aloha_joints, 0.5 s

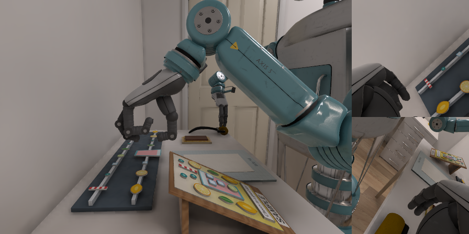R joints -3 91 -13 130 107 -45 -58, 311 -280 59, 0 0 -100, 13 99 0, 79, tips 15 0 125, 21 94 126, 4 94 125. L joints 46 15 -12 101 15 -97 13, 595 237 125, 0 0 -100, -100 1 0, 18, tips 17 -23 106, 17 -70 108, 6 -44 74. Torso joints 266. Base. Camera 554 576 234, -3 -98 -17, -100 3 -1
[0.811, 0.259, -0.201, 1.756, 0.259, -1.701, 0.232, 0.19, 0.017, -0.023, 0.106, 0.017, -0.070, 0.108, 0.006, -0.044, 0.074, -0.055, 1.585, -0.232, 2.270, 1.860, -0.782, -1.020, 0.82, 0.015, 0.000, 0.125, 0.021, 0.094, 0.126, 0.004, 0.094, 0.125, 0.266, 0.000, 0.000, 0.000]

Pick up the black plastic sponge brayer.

[0.812, 0.259, -0.201, 1.758, 0.259, -1.704, 0.233, 0.19, 0.017, -0.024, 0.106, 0.017, -0.070, 0.108, 0.006, -0.044, 0.074, -0.010, 1.453, -0.304, 2.225, 1.735, -0.836, -1.003, 0.83, 0.015, 0.000, 0.125, 0.021, 0.094, 0.126, 0.004, 0.093, 0.126, 0.265, 0.000, 0.000, 0.000]
